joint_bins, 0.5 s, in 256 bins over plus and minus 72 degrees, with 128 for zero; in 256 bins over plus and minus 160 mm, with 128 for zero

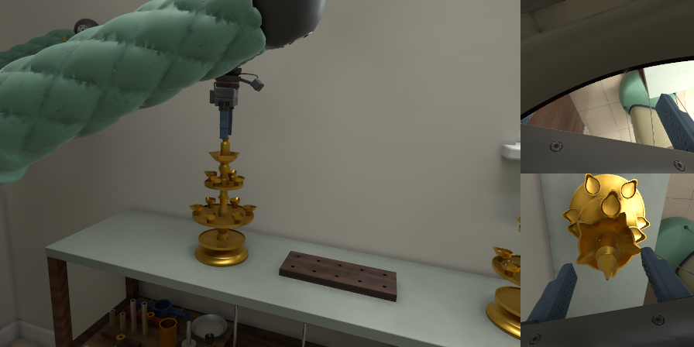R joints 123 32 -109 102 -63 85 109, 732 -58 365, 0 0 -100, -70 -72 0, 69. L joints 126 80 -95 115 -71 114 -142, 562 521 430, 0 0 -100, 0 -100 0, 110. Torso joints 608. Base. Camera 150 -852 500, 65 72 -24, 75 -66 6

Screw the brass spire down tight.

136 126 132 119 137 139 124 255 128 128 128 128 128 128 128 255 127 128 128 128
